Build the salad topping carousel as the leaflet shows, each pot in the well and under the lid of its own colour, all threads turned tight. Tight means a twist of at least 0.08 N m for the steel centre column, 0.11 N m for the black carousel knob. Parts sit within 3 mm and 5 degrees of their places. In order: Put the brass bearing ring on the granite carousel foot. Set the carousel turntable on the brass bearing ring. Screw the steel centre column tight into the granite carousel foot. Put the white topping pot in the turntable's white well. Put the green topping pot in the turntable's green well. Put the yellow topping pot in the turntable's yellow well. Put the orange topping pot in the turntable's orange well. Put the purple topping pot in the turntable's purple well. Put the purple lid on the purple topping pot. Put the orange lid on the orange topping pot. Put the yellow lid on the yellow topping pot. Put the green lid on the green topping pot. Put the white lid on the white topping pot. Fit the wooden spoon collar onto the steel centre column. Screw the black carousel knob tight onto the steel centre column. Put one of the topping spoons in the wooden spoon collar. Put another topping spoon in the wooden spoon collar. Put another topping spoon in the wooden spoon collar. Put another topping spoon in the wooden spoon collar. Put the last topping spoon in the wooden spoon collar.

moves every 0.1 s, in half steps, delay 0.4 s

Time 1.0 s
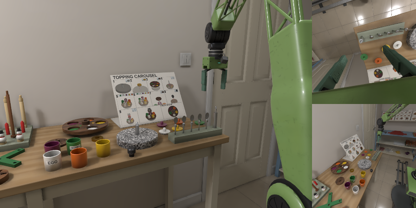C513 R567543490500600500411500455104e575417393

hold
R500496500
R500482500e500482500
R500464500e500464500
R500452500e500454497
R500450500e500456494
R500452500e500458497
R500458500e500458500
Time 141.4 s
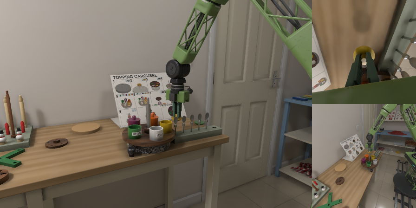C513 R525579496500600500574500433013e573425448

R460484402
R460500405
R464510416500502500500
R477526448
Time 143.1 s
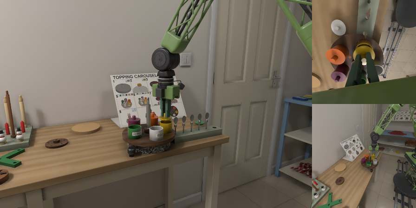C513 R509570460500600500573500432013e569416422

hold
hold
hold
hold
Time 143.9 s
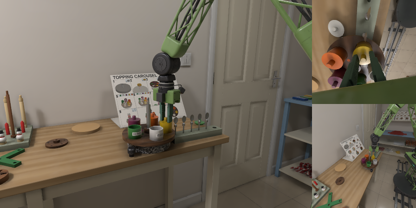C513 R510575460500600500573500432028e567417424

R547482561500530500500
R553500566500534500500
R554512571500536500500
R556514572500536500500
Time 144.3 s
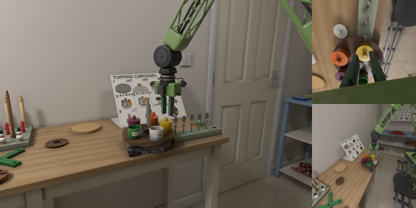C513 R512567463500600500569500428028e572414422

R554518571501534499500
R553520572501534499500
R554518571500536500500
R554516571500536500500
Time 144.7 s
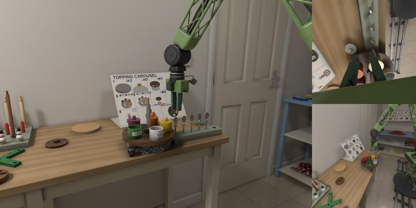C513 R524567478499600500549500413028e579413429

R554516571501536499500
R554516571501536499500
R554516571500536500500
R554518571500534500500
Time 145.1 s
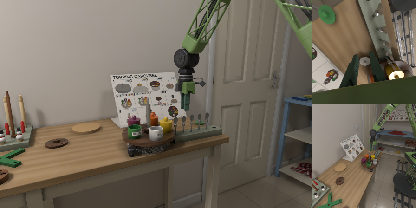C513 R535571493499600499524500403028e583416440

R554520571501534499500
R553526569501534499500
R544542558500530500500
R534558543500524500500
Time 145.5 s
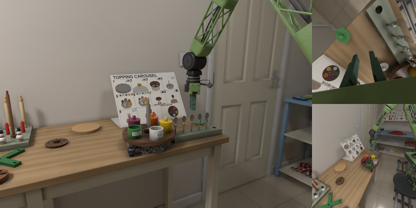C513 R547574508500600499498499400028e588419450

R519556526501514499500
R509542511
R501522501
R500510500
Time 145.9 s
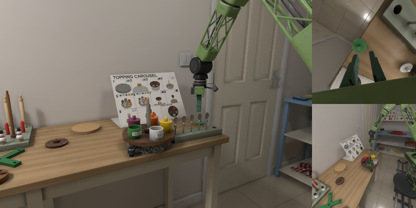C513 R557582522500600499475499403028e593424462

hold
R500500500
hold
hold
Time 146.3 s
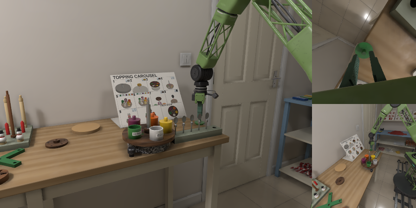C513 R559589524500600500471500404028e591430469

R500518500
R500536500
R499540501
R500526500
R500514500
hold
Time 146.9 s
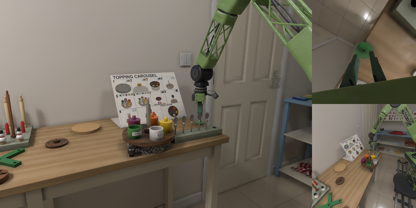C513 R559590524500600500471500404028e591430470

hold
R500500500499500501472
hold
hold
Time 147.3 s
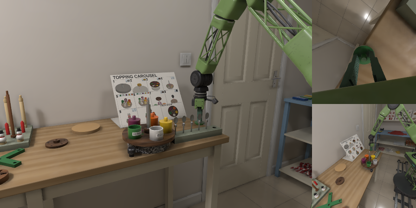C513 R559597524500600500471500404028e588434473

hold
hold
hold
hold
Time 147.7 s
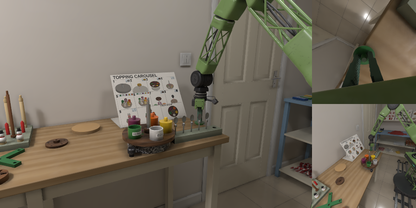C513 R559597524500600499471499404016e589434473

hold
R500476500
R499448499
R498420496
R494406495
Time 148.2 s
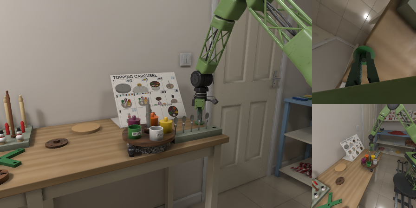C513 R559597524500600499471499404013e589434473

R490396490
R483396484
R471404473
R458416457
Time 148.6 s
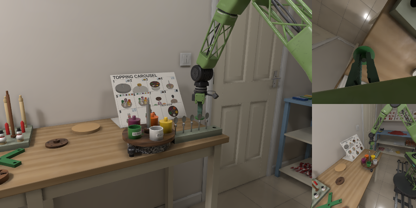C513 R559587524500600500471499404013e592428468

R440438444
R429460433500502500500
R424474426
R424474426
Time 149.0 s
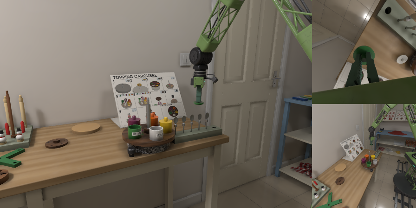C513 R555565520500600500471499404013e597418454

R424474426
R424474426
R424474426
R424474426
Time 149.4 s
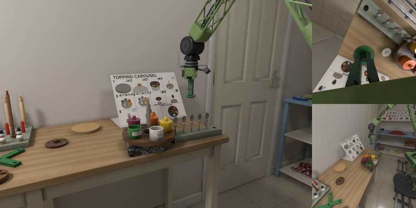C513 R541555506500600500470500405013e593412441

R424474426
R423474427
R424474426
R424474426
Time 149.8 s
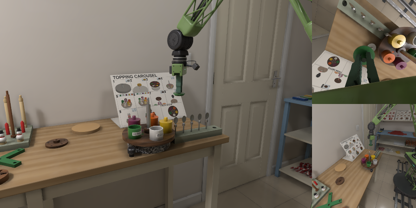C513 R524549490500600500470500405013e587410430

R424474426
R424478426
R423484425
R423492425
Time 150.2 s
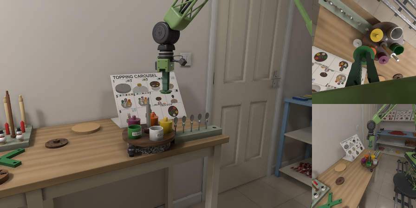C513 R508544474500600500470500405013e581409421

R426514430
R436538437
R458570460
R481592482
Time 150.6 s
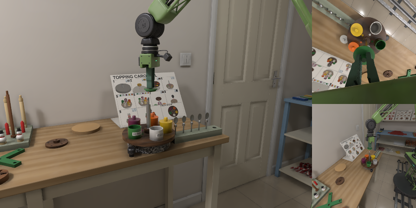C513 R492539458500600500470500405013e575410412

R496602496
R500594500
R501572501
R501550501
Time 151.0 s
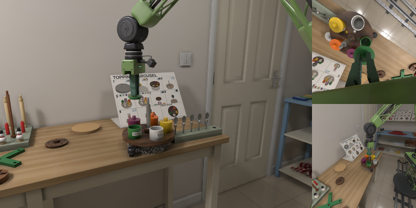C513 R479547446500600500470500405013e564415409

R500524500
R500508500
R500502500
hold
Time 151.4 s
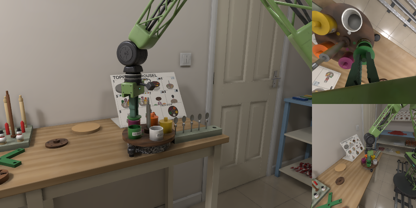C513 R478566445500600499470499405013e554422413

hold
hold
R501510499
R503520497
R500524497
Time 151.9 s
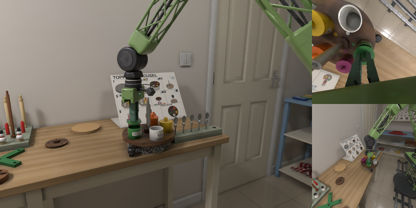C513 R478570445500600500470500405013e552423413

R501518499500502500515
R500510500
hold
hold
hold
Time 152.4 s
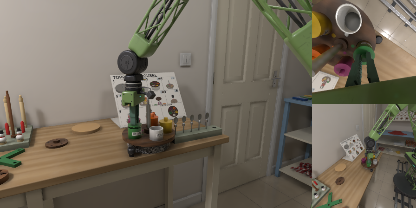C513 R478573445500600500470500405013e550425414

hold
R500476500
R501448501500498500500
R504420504
R506408508500496500500
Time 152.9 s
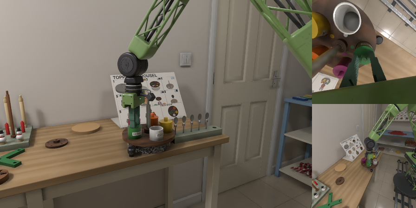C513 R478574445500600500469500405028e550425414

R510398515500490500500
R518398525500482500500
R528414540500474500500
R535436550500468500500
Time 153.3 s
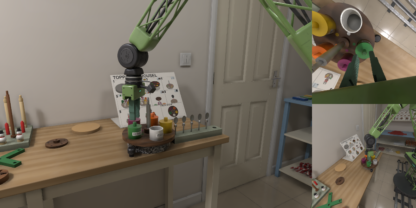C513 R479565445500600500470500405028e555421412

R540466557501464499500
R540490560501464499500
R540510560500464500500
R543524560500462500500
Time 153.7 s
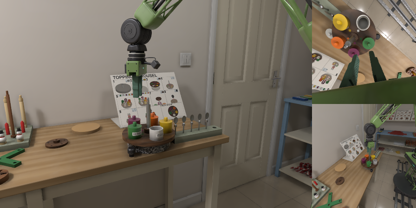C513 R482544450499600500482500402028e567413410

R541534558500462500500
R541542558501462499500
R541548558501464499500
R541556558500464500500
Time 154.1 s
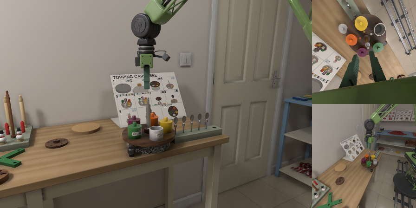C513 R491540463499600500509500400028e574411415

R540572557500464500500
R536586553500466500500
R530594542500472500500
R524600533500480500500
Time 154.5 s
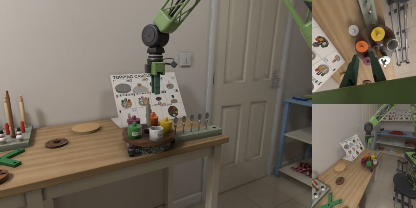C513 R500549475500600500537500407028e574413424

R516598521503486500500
R509592511503492500500
R503572506
R501550501
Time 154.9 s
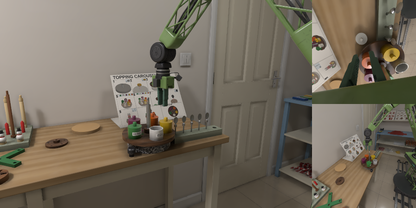C513 R508566486500600499558499419028e570420436

R500524500
R500508500
R500502500
hold
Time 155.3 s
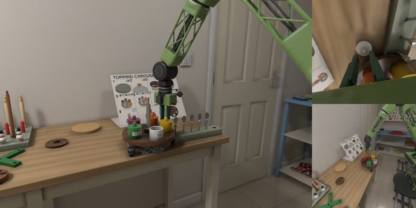C513 R510586490500600500564500423028e563430445

hold
hold
R497518497
R494536497
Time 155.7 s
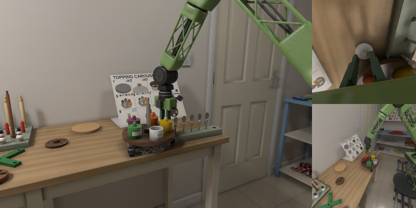C513 R510589490500600500564500423028e561431446

R496540499
R500530497
R501516499
R500506500
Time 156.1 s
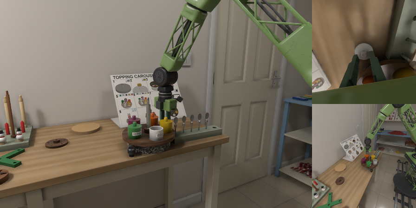C513 R510591489500600500564500423028e560432446

hold
R500500500500500500472
hold
hold
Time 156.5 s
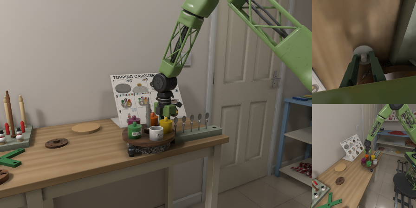C513 R509597489500600500564500423028e557436449

hold
hold
hold
hold
hold
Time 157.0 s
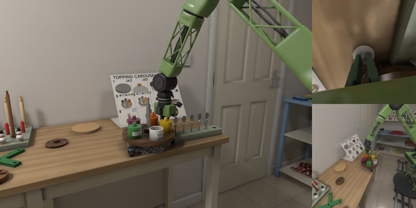C513 R509597489500600500564500423014e557436449

R500478500
R500452500
R500424497
R498410496
R497400494
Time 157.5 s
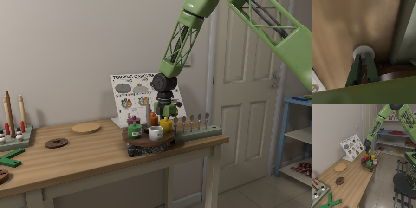C513 R509597489500600500564500423013e557436449

R498396493
R498398487
R497396480
R495400473
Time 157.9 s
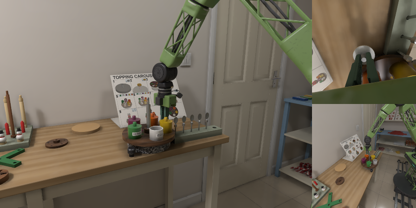C513 R509582489500600500564500423013e564428443

R493404466
R489410451
R487422435499502499500
R483446418
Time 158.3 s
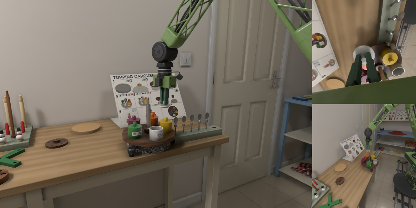C513 R509560486500600500564500423013e574417433

R480470407
R479492400499502501500
R479510400
R480534407
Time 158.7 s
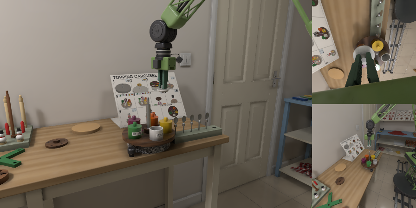C513 R507541476500600500563500422013e582409420

R482556420
R488578442499502499500
R493592463
R497594483
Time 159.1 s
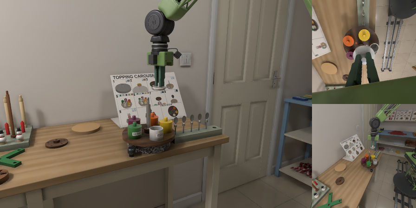C513 R502538455500600500562500422013e583405409

R500586494
R500566500
R500546500
R500522500
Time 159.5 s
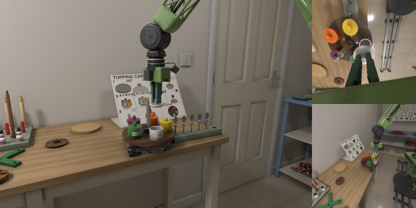C513 R500554442500600500562499421013e574409407

R500510500
hold
hold
hold
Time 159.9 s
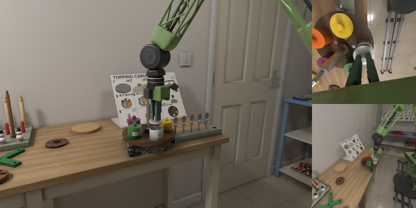C513 R500568441500600499562499421013e565415411

R500510500
R503520500
R501524499
R500518500501500501515
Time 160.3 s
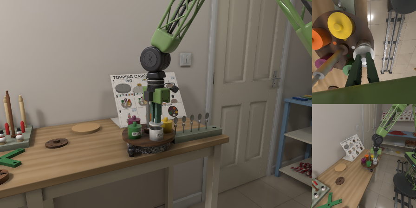C513 R500570441500600499562499421013e564415411

R500510500
R500504500500500500500
hold
hold
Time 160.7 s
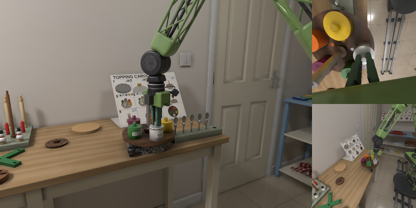C513 R500573441500600499562500421013e562417412

hold
R500478500
R500458500
R503452500
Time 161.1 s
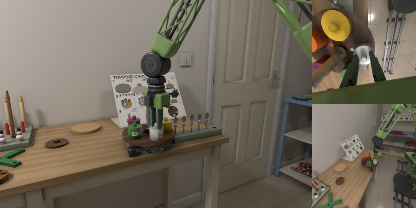C513 R500575441500600500562500421028e561417412

R500462500
R500478500
hold
hold
